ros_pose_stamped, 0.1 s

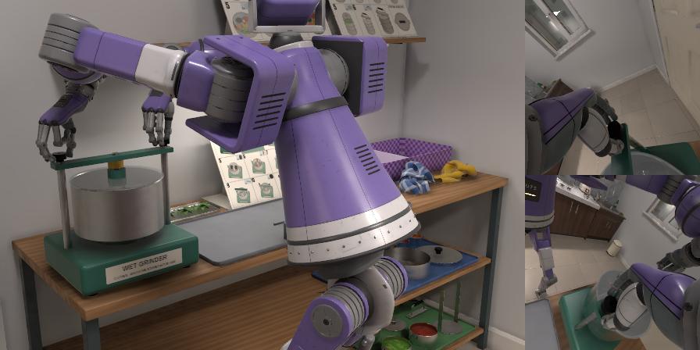R 470 -22 314, 0 0 -100, -39 92 0, 37, tips 15 20 125, 24 72 125, 6 73 125, -10 40 66. L 528 241 315, 0 0 -100, 11 -99 0, 37, tips 14 -21 124, 24 -73 126, 6 -73 125, -10 -40 66. Base. Camera -653 978 610, 60 -76 -26, -78 -62 0
right_pose: {position: {x: 0.4697, y: -0.0219, z: 0.3145}, orientation: {x: 0.199, y: -0.980, z: -0.001, w: 0.001}}
right_gripper: {position: 0.0373}
right_thumb: {thumb_x: 0.0145, thumb_y: 0.0202, thumb_z: 0.1247}
right_index: {index_x: 0.0235, index_y: 0.0723, index_z: 0.1253}
right_middle: {middle_x: 0.0059, middle_y: 0.0728, middle_z: 0.1252}
right_ring: {ring_x: -0.0098, ring_y: 0.0404, ring_z: 0.0660}
left_pose: {position: {x: 0.5279, y: 0.2406, z: 0.3152}, orientation: {x: -0.999, y: -0.053, z: 0.000, w: 0.000}}
left_gripper: {position: 0.0370}
left_thumb: {thumb_x: 0.0145, thumb_y: -0.0208, thumb_z: 0.1242}
left_index: {index_x: 0.0239, index_y: -0.0727, index_z: 0.1256}
left_middle: {middle_x: 0.0064, middle_y: -0.0730, middle_z: 0.1253}
left_ring: {ring_x: -0.0098, ring_y: -0.0403, ring_z: 0.0661}
base: {forward: 0.0000, left: 0.0000, turn_left: 0.000}

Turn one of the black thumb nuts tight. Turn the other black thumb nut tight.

right_pose: {position: {x: 0.4700, y: -0.0221, z: 0.3143}, orientation: {x: 0.198, y: -0.980, z: -0.001, w: 0.001}}
right_gripper: {position: 0.0325}
right_thumb: {thumb_x: 0.0145, thumb_y: 0.0252, thumb_z: 0.1247}
right_index: {index_x: 0.0235, index_y: 0.0683, index_z: 0.1253}
right_middle: {middle_x: 0.0059, middle_y: 0.0688, middle_z: 0.1252}
right_ring: {ring_x: -0.0098, ring_y: 0.0404, ring_z: 0.0661}
left_pose: {position: {x: 0.5280, y: 0.2405, z: 0.3151}, orientation: {x: -0.999, y: -0.053, z: 0.000, w: 0.000}}
left_gripper: {position: 0.0325}
left_thumb: {thumb_x: 0.0154, thumb_y: -0.0248, thumb_z: 0.1242}
left_index: {index_x: 0.0239, index_y: -0.0677, index_z: 0.1256}
left_middle: {middle_x: 0.0064, middle_y: -0.0690, middle_z: 0.1253}
left_ring: {ring_x: -0.0098, ring_y: -0.0403, ring_z: 0.0655}
base: {forward: 0.0000, left: -0.0002, turn_left: 0.000}
